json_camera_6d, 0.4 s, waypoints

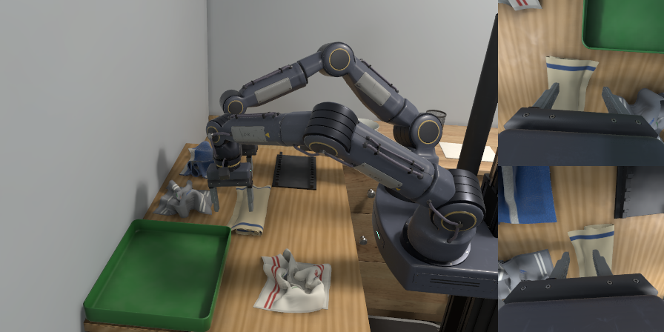R -24 26 1357, 9 89 44, 99 -3 -16, 44. L -41 109 1218, 10 90 43, -99 2 17, 83. Base. Camera 706, 2 -89 -46
{"right": {"position": [-0.024, 0.026, 1.357], "rotation": [0.133, -0.447, 0.885, 0.987, -0.025, -0.162], "gripper": 0.044}, "left": {"position": [-0.041, 0.109, 1.218], "rotation": [-0.140, 0.444, -0.885, -0.986, 0.024, 0.168], "gripper": 0.083}, "base": [0.000, 0.000, 0.000]}

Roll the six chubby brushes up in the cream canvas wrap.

{"right": {"position": [-0.003, -0.030, 1.375], "rotation": [0.261, -0.434, 0.862, 0.965, 0.097, -0.243], "gripper": 0.044}, "left": {"position": [-0.016, 0.089, 1.228], "rotation": [-0.139, 0.444, -0.885, -0.986, 0.016, 0.163], "gripper": 0.094}, "base": [0.000, 0.000, 0.000]}
